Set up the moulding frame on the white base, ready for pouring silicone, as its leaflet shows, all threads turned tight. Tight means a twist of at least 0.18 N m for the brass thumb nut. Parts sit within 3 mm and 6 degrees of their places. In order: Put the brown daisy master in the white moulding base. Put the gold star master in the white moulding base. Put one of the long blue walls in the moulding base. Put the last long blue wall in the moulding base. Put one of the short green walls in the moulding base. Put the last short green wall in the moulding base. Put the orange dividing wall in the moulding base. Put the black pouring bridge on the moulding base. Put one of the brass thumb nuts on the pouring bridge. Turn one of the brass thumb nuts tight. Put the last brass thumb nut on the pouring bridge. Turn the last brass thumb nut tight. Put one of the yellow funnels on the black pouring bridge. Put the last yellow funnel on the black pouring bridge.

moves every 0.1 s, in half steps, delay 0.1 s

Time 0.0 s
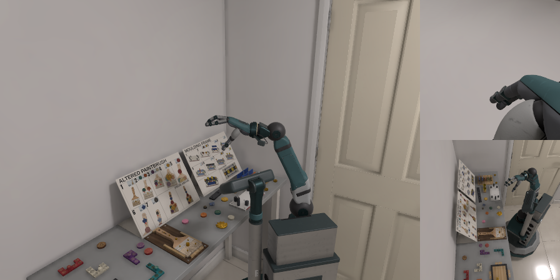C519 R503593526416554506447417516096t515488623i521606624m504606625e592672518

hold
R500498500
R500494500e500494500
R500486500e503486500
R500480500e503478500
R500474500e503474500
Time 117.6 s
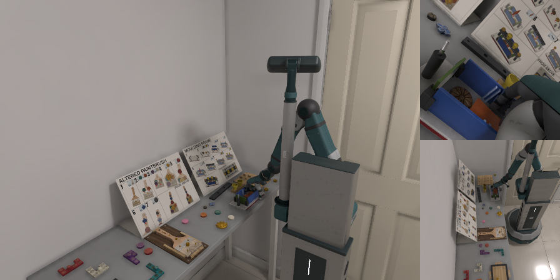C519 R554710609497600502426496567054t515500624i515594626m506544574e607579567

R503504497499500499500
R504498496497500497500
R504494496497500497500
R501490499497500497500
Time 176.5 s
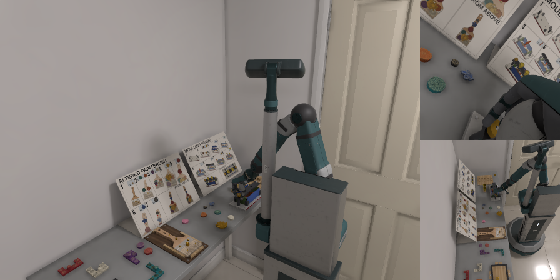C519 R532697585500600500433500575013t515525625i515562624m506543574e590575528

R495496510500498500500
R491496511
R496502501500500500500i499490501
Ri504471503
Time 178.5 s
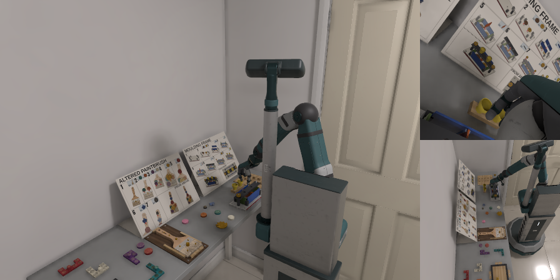C519 R546688616506600504444500583024t515520625i515574625m506543574e593576534

R578500602505516493500
R584500597505514493500
R589504592505514493500
R595508586505514493500
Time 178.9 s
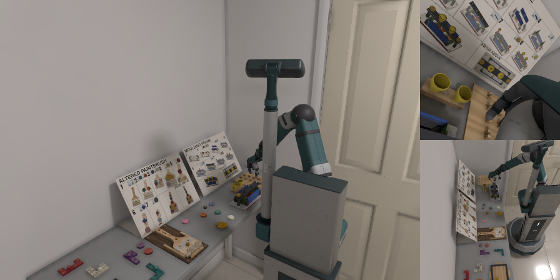C519 R562688637511599505454500589024t515520625i515574625m506543574e595580545

R599520578505514493500
R599532572505512493500
R599544567505512493500
R598550560503512494500
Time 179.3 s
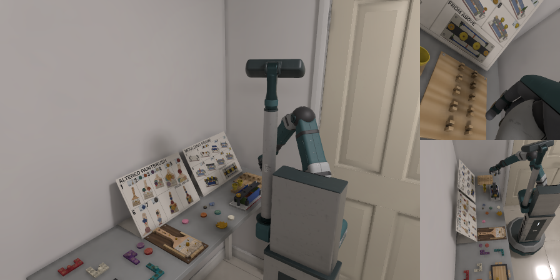C519 R582694653516599506463500593024t515520625i515574625m506543574e599586557

R583546549503510494500
R564540537502506496500
R540536520502504496500
R518532508501502499500
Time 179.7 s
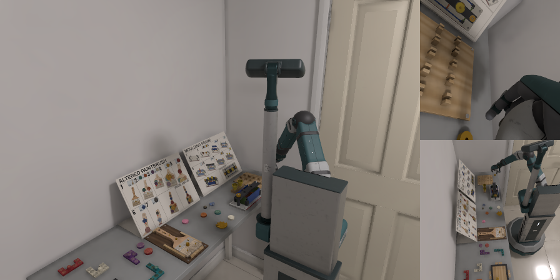C519 R595703661519598506468501595024t515520625i515574625m506543574e603592566

R507520502
hold
hold
hold
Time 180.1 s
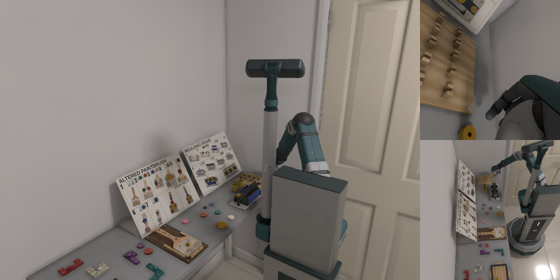C519 R596706661519598506468500595024t515520625i515574625m506543574e603593567

R503510500
R503522500
R503528500
R501526499
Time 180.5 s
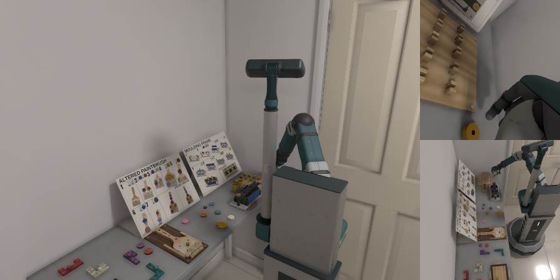C519 R597710661519598506468500595024t515520625i515574625m506543574e603595569

R500522500
R500518500t500506500i500495500
R500510500
R500504500t500506500i500495500
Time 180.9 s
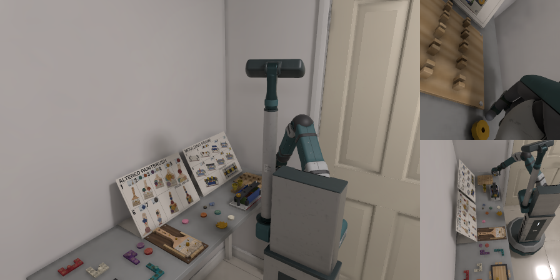C519 R597713661519598506468500595018t515524625i515571625m506543574e603597571

Rt500505500i500495500
R500502500t500505500i500495500
Rt500505500i500495500
Rt500500499i500499500
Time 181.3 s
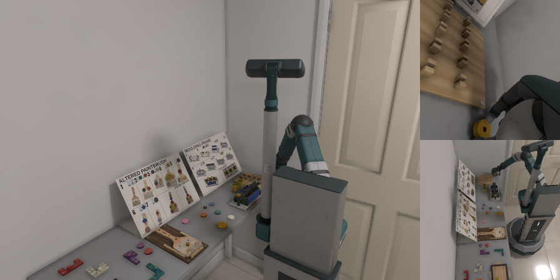C519 R597714661519598506468500595012t515528625i515566626m506543574e603597571

R500498500t500504499i500495499
R499486499t501508498i501491498m500500497
R495472494t501509498i501491497
R481462479500496500500t501510497i502490497m500500497
R466456463500492500500i501491498m500500497
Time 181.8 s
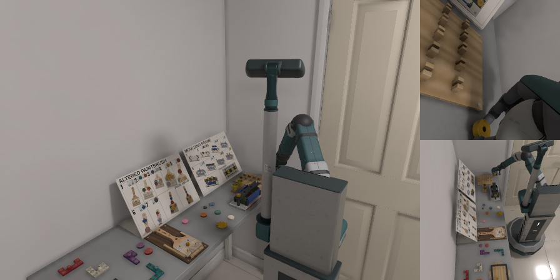C519 R596710660519598507468500595010t515529624i515565625m506543571e603594568

R450444448500490500500m500500497
R436438436500486500500t500509498m500500497
R428444427500484500500
R423454422499482501500m500500497
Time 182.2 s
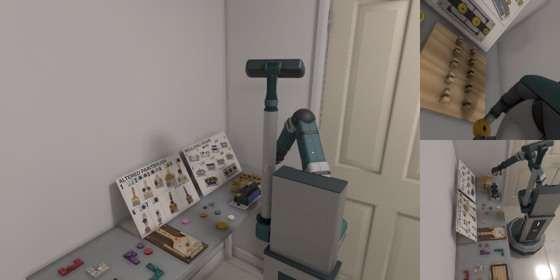C519 R584698648519598509459499591010t515530624i515565626m507544568e599584554

R419462420497480500500
R416468417497478500500m500500497
R415470416499478501500
R415472416499476501500
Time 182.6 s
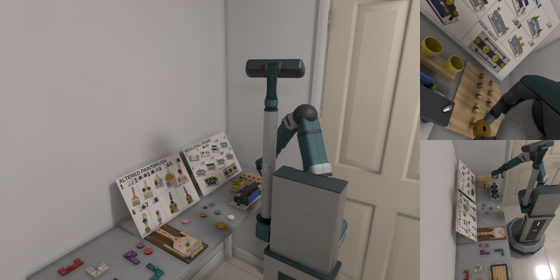C519 R568690631517598511446500584010t515529624i515565626m507544564e597577540

R417472419499476501500m500501499
R423474424499478501500
R437480441499482501500
R457488458499488501500
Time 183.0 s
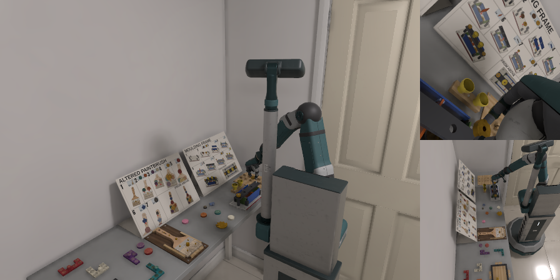C519 R552684615515598514433500574010t515529624i515565626m507544563e596574529

R475494479499494501500
R488498492
hold
hold
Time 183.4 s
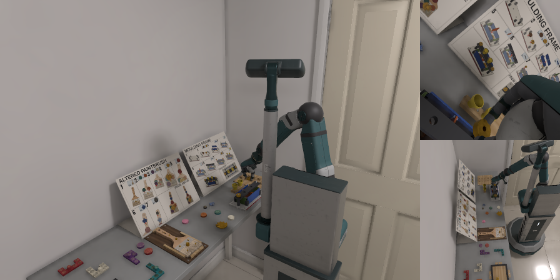C519 R548683611514598514430500571010t515529624i515565626m507545563e596573528

hold
hold
B504500500
B515500500
B530500500
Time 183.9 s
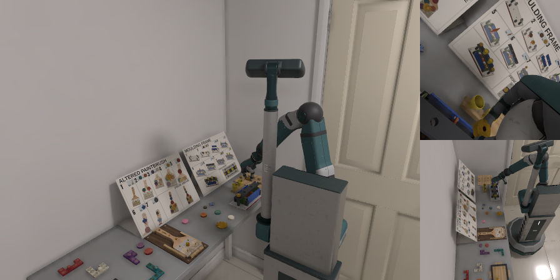C519 R548683612514598514430500571010t515529624i515565626m507545563e598574530

B543500500
B552500500
B555500501
B553500501
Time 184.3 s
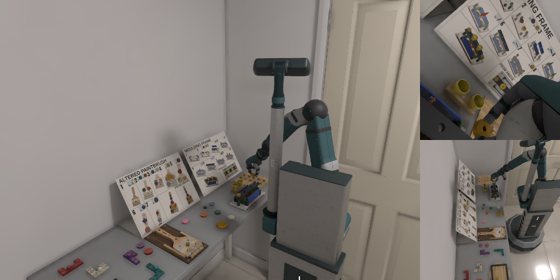C519 R560683627514598514430500571010t515529624i515565626m507545563e611574546

B544500501
B532500500
B516500500
hold
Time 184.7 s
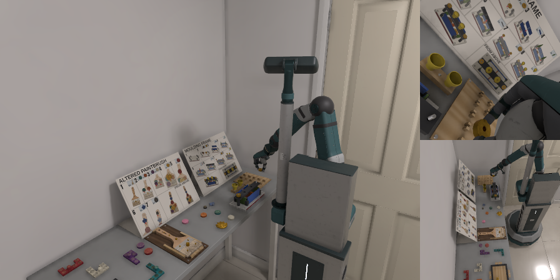C519 R570683641514598514430500571010t515529624i515565626m507545563e619574558

hold
hold
hold
hold
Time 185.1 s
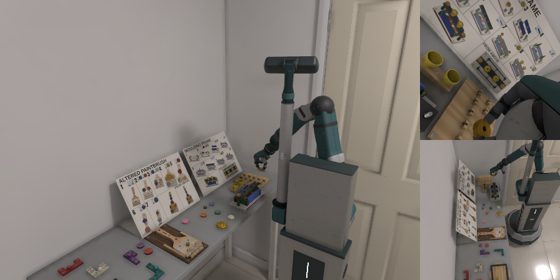C519 R570683641514598514430500571010t515529624i515565626m507545563e619574557

hold
R488506481500494500500
R473512462500488500500
R461514449500484500500
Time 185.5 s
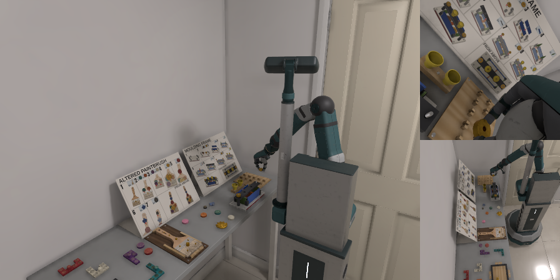C519 R569684638514598515428500569010t515529624i515565626m507545563e619573556

R460520444500484500500
R472526463500488500500
R485530481
R493520493
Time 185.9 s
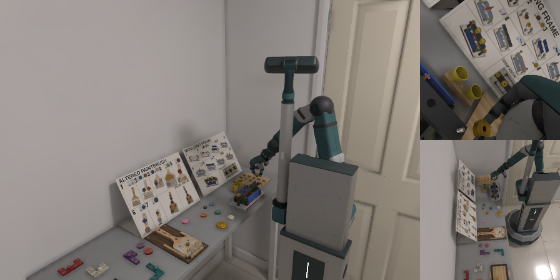C519 R563688630513598516422500562010t515529624i515565626m507545563e617573556

hold
Ri502490497
hold
hold
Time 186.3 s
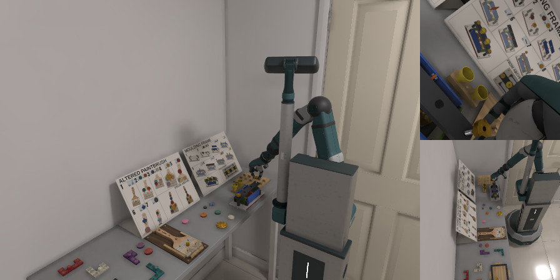C519 R562691629512598516421500562010t515529624i515565625m507545563e616574557

R500506500
R500512500
R500514500
R500512500
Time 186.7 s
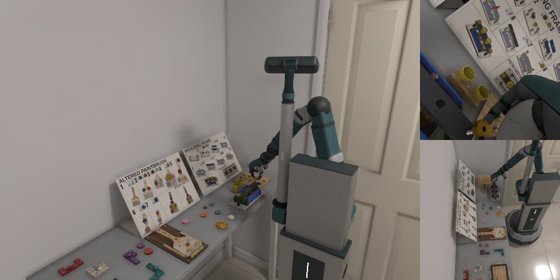C519 R562692629513598516421500562011t515529624i516564625m507545563e615575559

R500510500
R500508500
hold
hold
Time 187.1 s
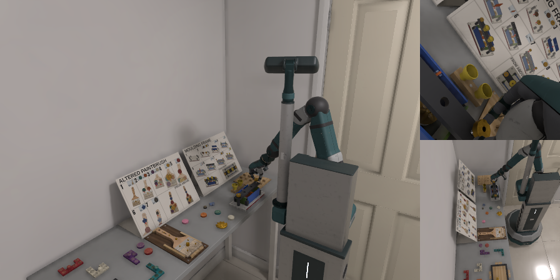C519 R562694629512598516421500562011t515529624i516564625m507545563e614575560

R501500499
hold
hold
hold
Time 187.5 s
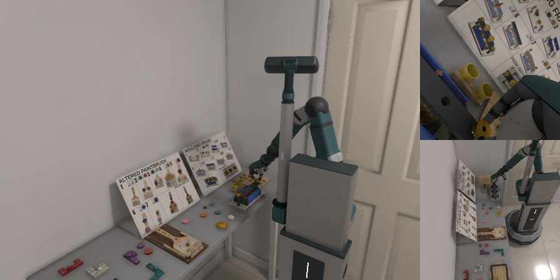C519 R562695629512598516421500562011t515529624i516564625m507545563e614575560

R500502500497504503500t502517495i502483494m500500501
R501506501494510505500t503527490i504474489
R501508501491516508500t504531488i505471487
R501506501490520509500m500500499
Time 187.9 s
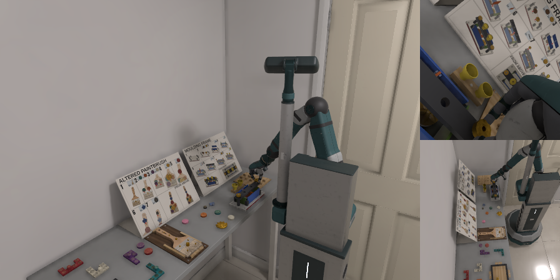C519 R562695629511598514424500565009t515530624i515564625m507544564e614575561

R503502500490522509500
R503500500490522509500
R503502500490522512500t506529488m500501500
R503502500491520511500t505523492i502478491
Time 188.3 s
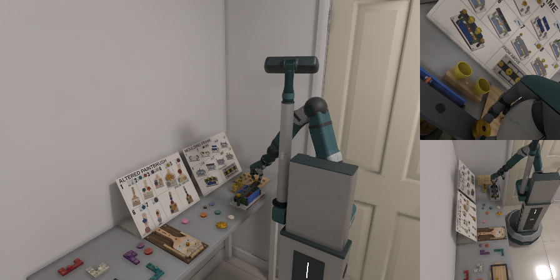C519 R562696629504600504436500577008t512531624i517563625m507544563e614576562

R503500500495512507500t502508498i500492498m500499500
R501500499497504503500t501499500i500501500m500499500
Rt501497500i501503500
Rt501497500i501502500
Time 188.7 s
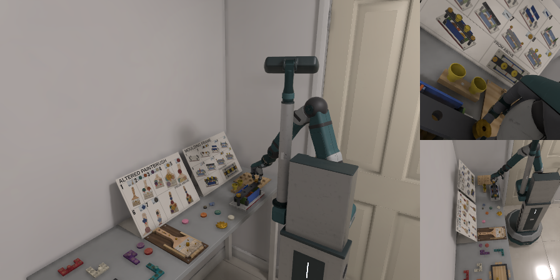C519 R562696629500600500443500582011t512529624i516566625m507544563e614576562

R500502500500500500500
R503500503
R512500513500504500500
R520500525500508500500t501498500m500500502
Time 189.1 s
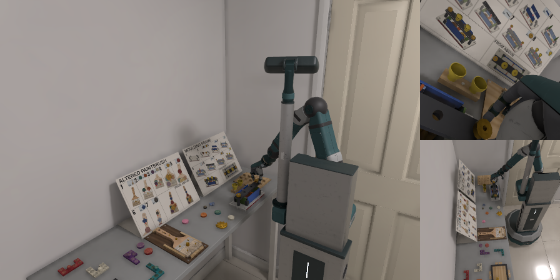C519 R562696630500600500443500582014t513527624i517567625m507544563e614576562

R504500531i499500500m500499506
R483500529500500500500t501499500i498500500
R474500505500496500500t501500500i498501500m500500506
R474500478500492500500t502500500m500500505
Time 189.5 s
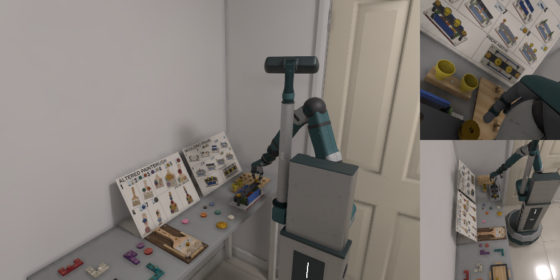C519 R562696635500600500445500583016t512524624i516567625m507543568e612577565

R467498470501490501500t506502500m500500502
R463498474501490501500t512503501m500500502
R473500471500492500500t514510500
R497500462500494500500t509513499
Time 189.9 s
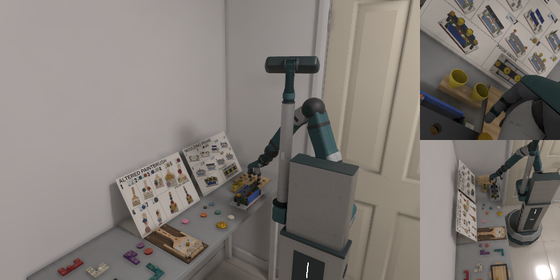C519 R556696629500600500439500579022t514519625i515568625m507543572e611577563

R524500459t501505500
R538498468500504500500t497500500m499500501
R536500497499508501500
R529500522500510500500t498498500
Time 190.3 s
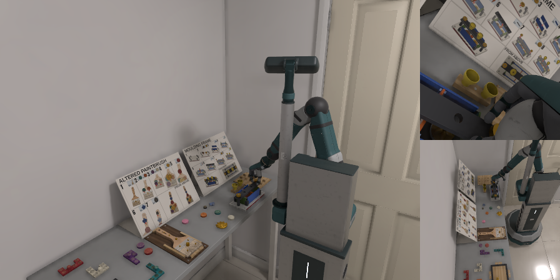C519 R561696622500600500439500579014t517527624i515568625m506543573e615575559

R535500530500512500500t499499500
R548500532500514500500i498500500
R538502536499510499500i498491499
R510500540499506499500i499489499
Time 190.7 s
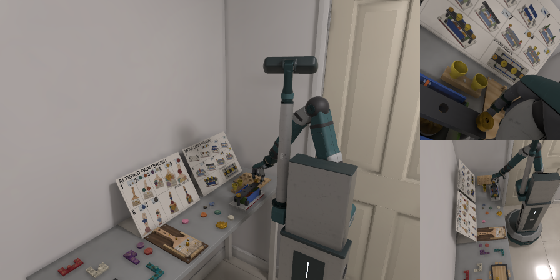C519 R567696628499600500446500584018t515526624i516573626m506543574e616575561

R477502543500500500500i499496499
R463502534500496500500i500499500
R467500503500492500500i500501500
R471498478500490500500
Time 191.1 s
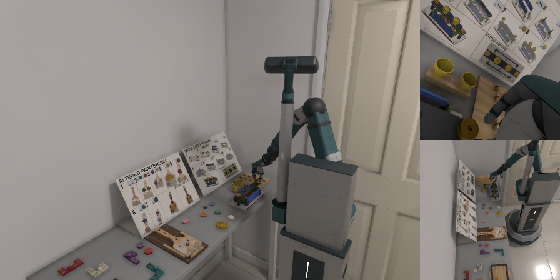C519 R562697635500600500445500584017t513524624i515568625m506543574e612577565

R466500472501490501500
R460500474501490501500t511504500
R473498468500492500500t514510500
R497498462t510514499
